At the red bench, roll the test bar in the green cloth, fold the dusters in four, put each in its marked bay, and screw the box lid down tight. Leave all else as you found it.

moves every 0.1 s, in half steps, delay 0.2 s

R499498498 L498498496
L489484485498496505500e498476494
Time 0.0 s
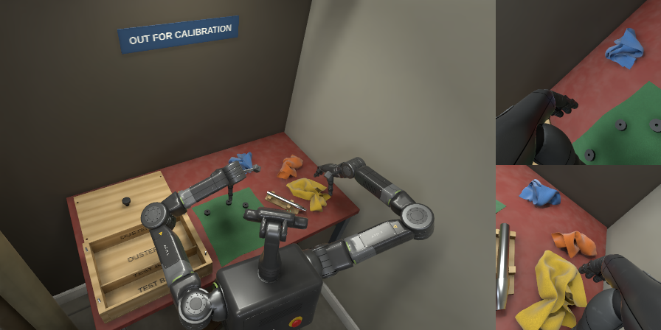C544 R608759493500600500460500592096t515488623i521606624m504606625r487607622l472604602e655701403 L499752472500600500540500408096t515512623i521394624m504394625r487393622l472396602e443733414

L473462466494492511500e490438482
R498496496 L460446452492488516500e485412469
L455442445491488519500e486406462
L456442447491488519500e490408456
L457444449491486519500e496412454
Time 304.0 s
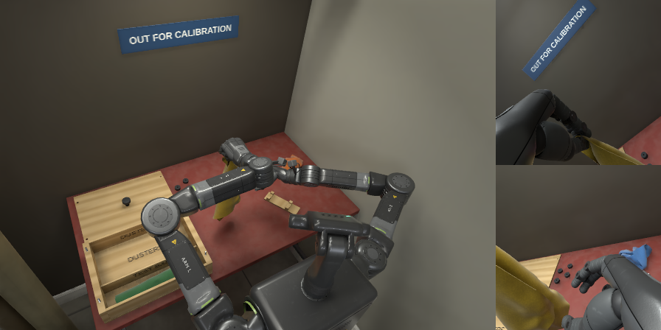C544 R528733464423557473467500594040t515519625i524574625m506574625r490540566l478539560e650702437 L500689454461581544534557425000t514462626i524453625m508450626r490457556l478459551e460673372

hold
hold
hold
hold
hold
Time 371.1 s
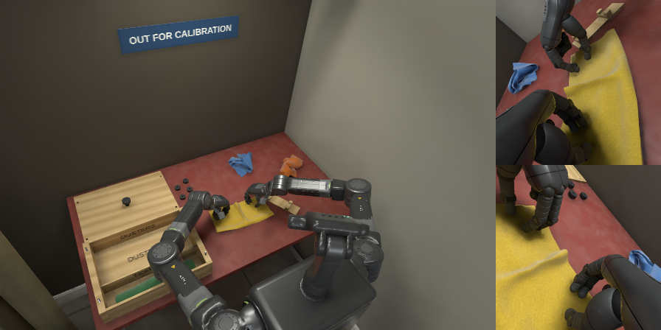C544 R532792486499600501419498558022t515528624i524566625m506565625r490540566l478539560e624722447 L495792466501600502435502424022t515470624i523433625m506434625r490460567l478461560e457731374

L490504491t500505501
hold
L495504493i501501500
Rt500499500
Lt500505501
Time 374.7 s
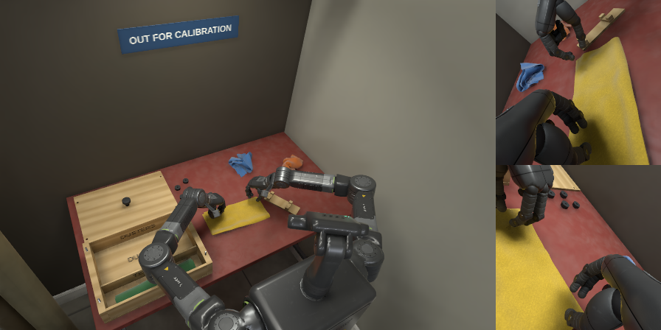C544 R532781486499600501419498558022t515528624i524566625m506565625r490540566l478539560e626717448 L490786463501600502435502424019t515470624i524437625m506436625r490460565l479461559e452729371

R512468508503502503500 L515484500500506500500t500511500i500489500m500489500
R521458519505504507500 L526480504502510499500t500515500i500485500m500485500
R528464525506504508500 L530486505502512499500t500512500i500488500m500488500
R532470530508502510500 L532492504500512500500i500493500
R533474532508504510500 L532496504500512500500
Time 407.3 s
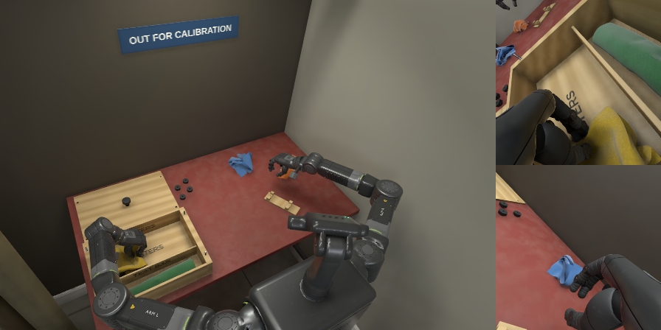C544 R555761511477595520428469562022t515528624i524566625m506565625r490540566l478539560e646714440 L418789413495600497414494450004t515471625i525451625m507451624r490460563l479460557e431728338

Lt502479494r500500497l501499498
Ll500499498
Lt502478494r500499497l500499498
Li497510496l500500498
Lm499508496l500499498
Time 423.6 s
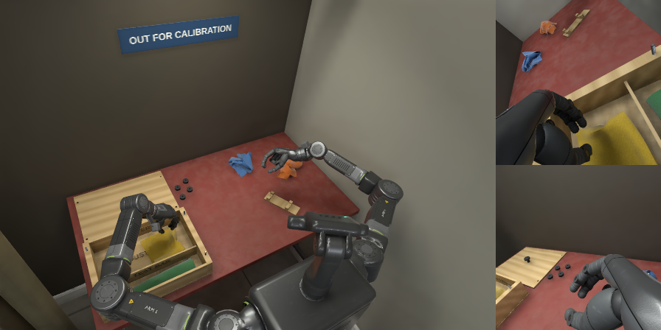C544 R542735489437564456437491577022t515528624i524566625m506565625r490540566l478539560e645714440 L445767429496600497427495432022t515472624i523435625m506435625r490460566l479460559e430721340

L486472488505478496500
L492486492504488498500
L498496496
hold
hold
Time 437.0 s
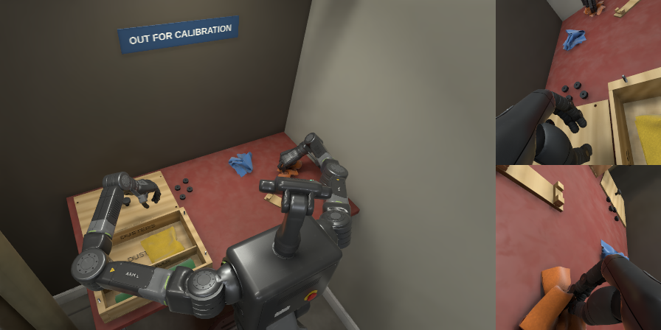C544 R573791546486596526410498457000t514539625i524551626m507553626r490543556l478541551e608728474 L425760454500600500442500419022t515472624i523435625m506435625r490460566l479460559e413719359

R500474494
R500466494
R501460491
R501456491
R501456491
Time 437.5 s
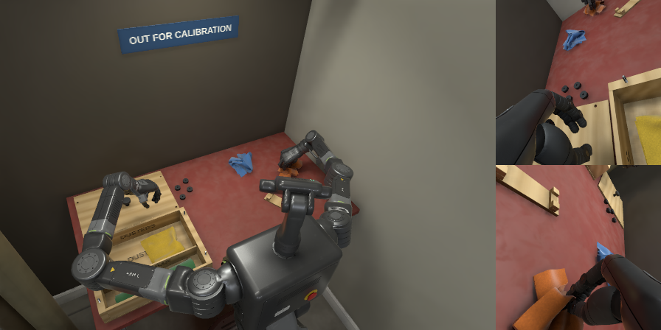C544 R573786545486596526410498457000t514539625i525551626m507553626r490543556l478541551e612727473 L426760454500600500442500419022t515472624i523435625m506435625r490460566l479460559e412719359

R500454489
R503456488
R503462488
R501476491
hold
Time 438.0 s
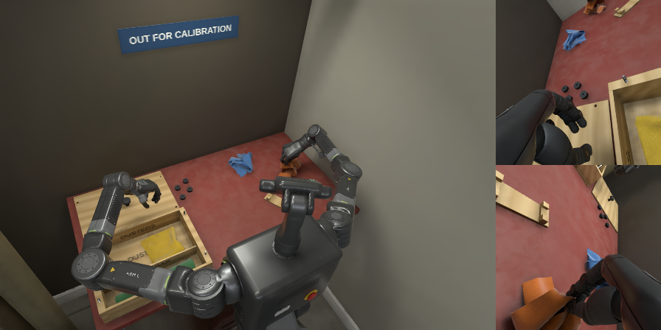C544 R573775543486596526410499457000t514539625i525551626m507553626r490543556l478541551e619723471 L426760454500600500442500419022t515472624i523435625m506435625r490460566l479460559e413719359

hold
hold
R500488496500504500500 L501496497499498498500t500502500i500498500m500498500
R500480496498506501500 L503492497498494496500t500504500i500496500m500496500
R500474496498506501500 L505488496498492496500t500503500
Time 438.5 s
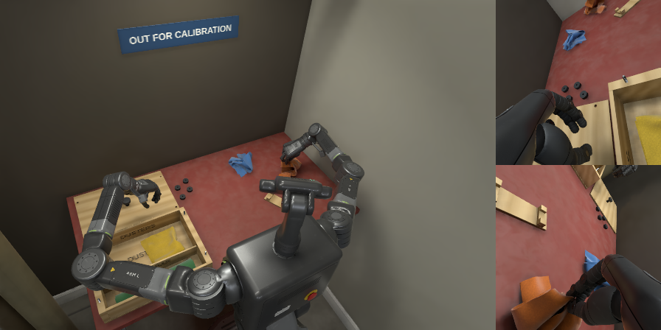C544 R573773542486596526410498457000t514539625i525551626m507553626r490543556l478541551e621722471 L426760454501600500442500418022t515472624i523435625m506435625r490460566l479460559e413719359

R498474494498506501500 L505488496498492496500
R498474494498508501500 L506490498500492494500
R498474496496508500500 L506490498500492494500
R498472496496508500500e506484498 L505490496498492494500
R498470494496508502500 L505488496498492494500
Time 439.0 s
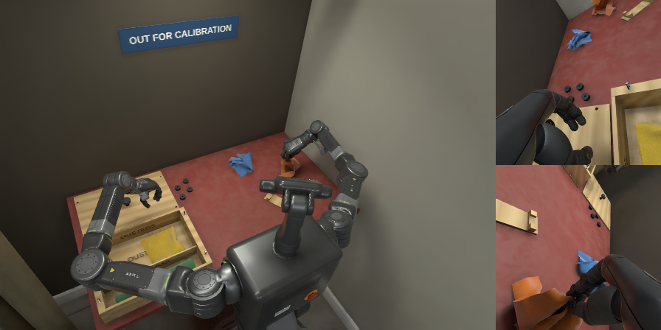C544 R573767542487596525407497463000t514539625i525551626m507553626r490543556l478541551e623720470 L427758454505600498448501415030t515475624i523431625m506431625r490460566l479460559e412718358

R500468494496508502500 L507488495497492493500
R498466494496510502500 L507486497499490492500
R498466494496510500500 L507486497499490492500
R498464494496510500500 L507488497498490494500
R498462494496510500500 L507488497497490493500
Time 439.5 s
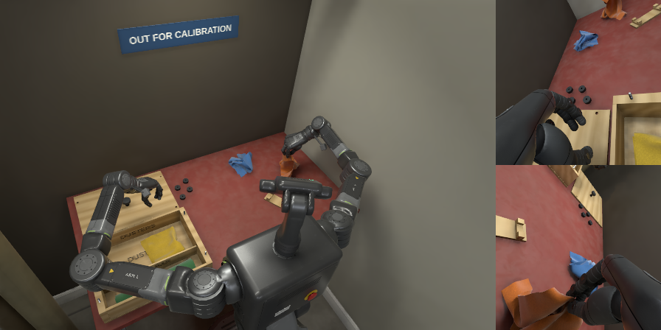C544 R573760541488597522405495471000t514539625i525551626m507553626r490543556l478541551e625717469 L429755453511599497455502411030t515475624i523431625m506431625r490460566l479460559e412718358

R500462494496510502500 L507488497497490493500
R500460494496510502500 L507486497497490493500
R500458496496510502500 L509486496497488493500
R498458494496512500500 L511486495499488492500
R498456494496512500500 L509486496499488492500
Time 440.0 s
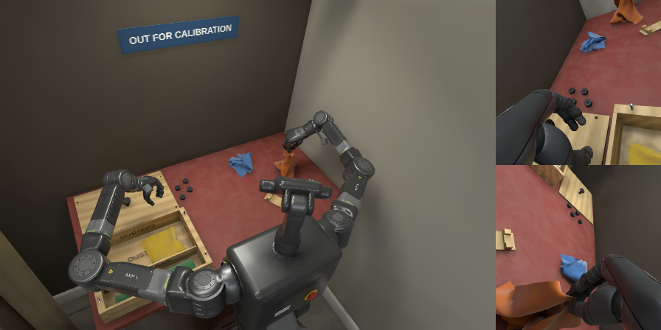C544 R573751540490598519402494479000t514539625i525551626m507553626r490543556l478541551e627714468 L431752453518598495463502407030t515475624i523431625m506431625r490460566l479460559e412717357

R500454494494512502500 L511486495496488491500
R500452494496512506500 L512486497496488491500
R500452494498514510500e516484491 L512486497496488491500
R501450493498516510500 L512486497498488490500
R503448492498516510500 L514486496498486490500
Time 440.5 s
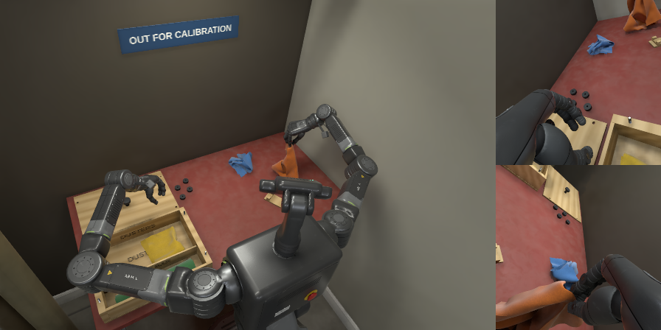C544 R572740539489598516401490490000t514539625i525551626m507553626r490543556l478541551e629711468 L435749453526596495474502403030t515475624i523431625m506431625r490460566l479460559e411716356

R501448491498514512500 L516488497496486491500
R499448492497516512500 L516488497497488493500
R499448492497516512500 L517488499499488492500
R500448489497516512500 L518488497498486490500
R499446487498516512500 L520488496499484487500
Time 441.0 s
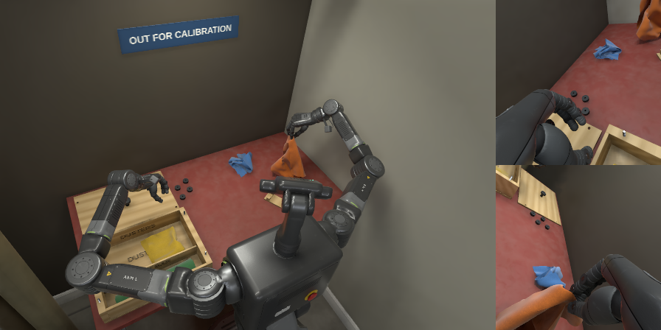C544 R572727538481597516402480505000t514539625i525551626m507553626r490543556l478541551e633707465 L439746453534594496485501401030t515475624i523431625m506431625r490460566l479460559e411716355

R496446486498516512500 L520490496503484488500
R496448486497516512500 L521490498506484489500
R494450485497516512500 L521490498506484489500
R493452483498516512500 L523490497505484487500
R490456482498516512500 L524492496505484487500e498496486
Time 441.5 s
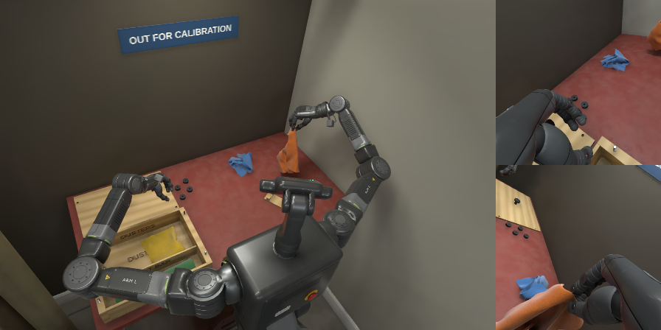C544 R571714535473595516406470520000t514539625i525551626m507553626r490543556l478541551e637706462 L444744453543590503500504400030t515475624i523431625m506431625r490460566l479460559e411716351

R490458480497516512500e519490483 L525492498503484488500e497494484
R488458477498514512500 L527492497505484487500
R487460475500512511500 L527492497505484487500
R484464472502510510500 L527494497505484487500
R481466471503508512500 L528494499504484490500
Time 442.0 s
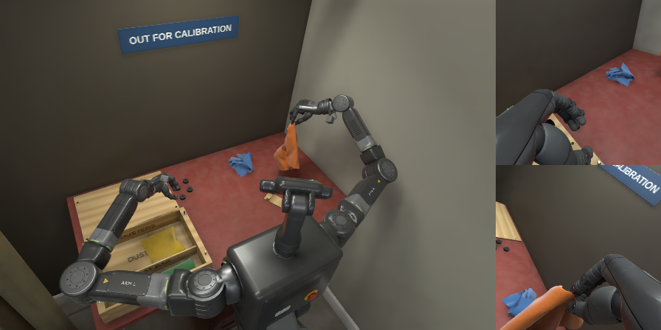C544 R568703531466592519413462532000t514539625i525551626m507553626r490543556l478541551e642704459 L452742453552584514515507401030t515475624i523431625m506431625r490460566l479460559e410715347

R479470472502508510500 L530496498504484490500
R479472470502508510500 L530494498505484487500
R476474469502506510500 L528496499505484487500
R475478467502506510500 L529496501506484489500
R475480467502506510500 L530496500504484490500
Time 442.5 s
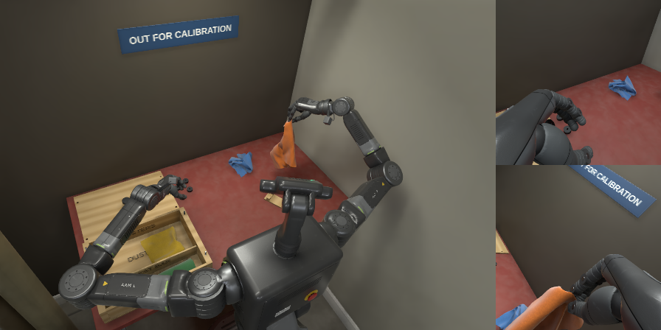C544 R563696524460588523420453538000t514539625i524551626m507553626r490543556l478541551e645704455 L459740454558577525530508405030t515475624i523431625m506431625r490460566l479460559e410716345

R473482466502508510500 L530496500503484488500
R473484466502506510500 L530496500503484488500
R473486466501506508500 L530496500504486490500
R471490467 L530498500504486490500
R469490467501504502500 L529498501504486490500
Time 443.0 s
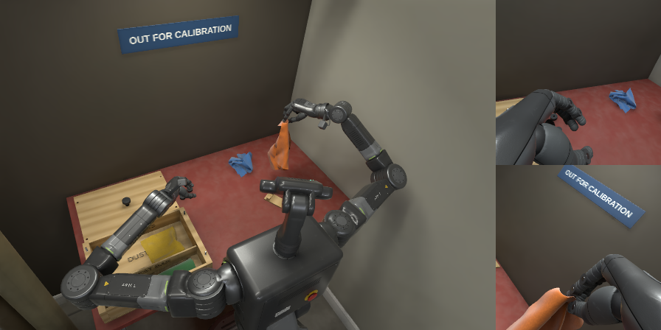C544 R556691516454584527427446542000t514539625i524551626m507553626r490543556l478541551e648704453 L467739455561570537544508411030t515475624i523431625m506431625r490460566l479460559e411719346

R469492467501504502500 L529500501504486490500
R469492467501504502500 L529498501504486490500
R470494469 L528498499504486490500
R470494469501502502500 L529498501505486491500e507520523
R471494471501504502500 L527498502505488491500
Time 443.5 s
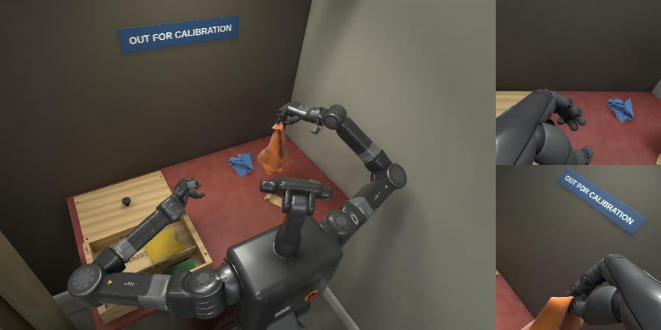C544 R549689508453583529430444544000t514539625i524551626m507553626r490543556l478541551e648703453 L475739456562563547556507417030t515475624i523431625m506431625r490460566l479460559e412724350

R471496471 L526498500502488490500
R472498470500502500500 L524498501502488490500
R472498470502502499500 L526498500503488492500
R474498474e492490506 L524498501503490492500
R474498474501502502500 L522498501503490492500
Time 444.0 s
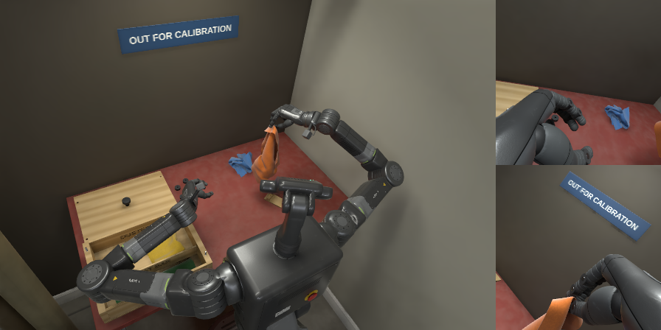C544 R542689501453583531431444546000t514539625i524551626m507553626r490543556l478541551e646703455 L482739457561556556565504424030t515475624i523431625m506431625r490460566l479460559e414730356

R474498474501504502500 L522500500503490492500
R475498476 L522498500504490494500
R477498477500502500500 L520498500504490494500
R480498478501502502500 L520498500504492494500
R480498478 L520500500501492493500
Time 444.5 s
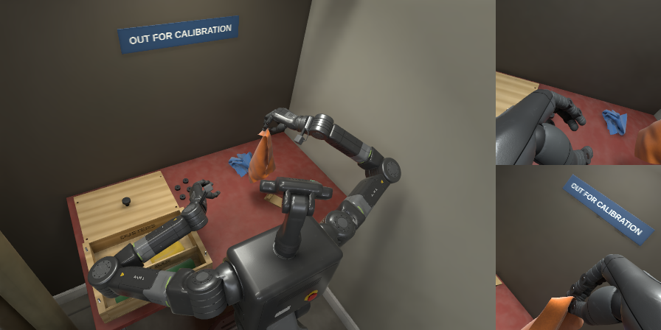C544 R535689495453582533433443547000t514539625i524551626m507553626r490543556l478541551e643701457 L488738457559551563572502431030t515475624i523431625m506431625r490460566l479460559e418737363

R481498480500502500500 L517500499502492495500e513510521
Le507504512
R493498494
L499498498
hold
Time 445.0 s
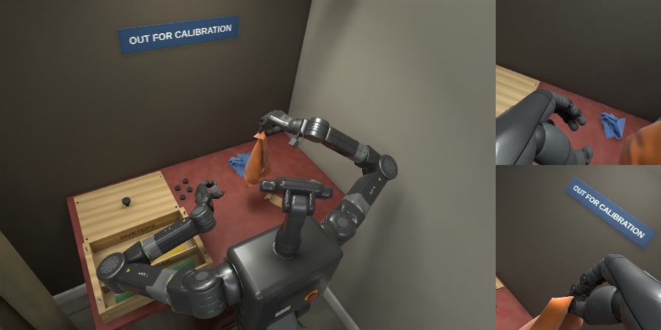C544 R531689491453582534434442548000t514539625i524551626m507553626r490543556l478541551e640699460 L492738458557547567576500435030t515475624i523431625m506431625r490460566l479460559e421740368

hold
hold
hold
hold
hold
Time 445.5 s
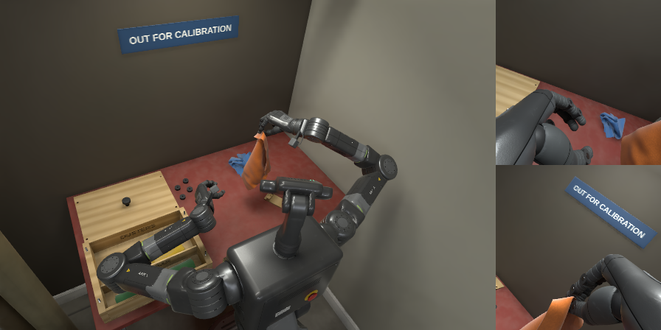C544 R531689491453582534434442548000t514539625i524551626m507553626r490543556l478541551e640699460 L492738458557547567576500435030t515475624i523431625m506431625r490460566l479460559e421740368

hold
hold
hold
hold
hold
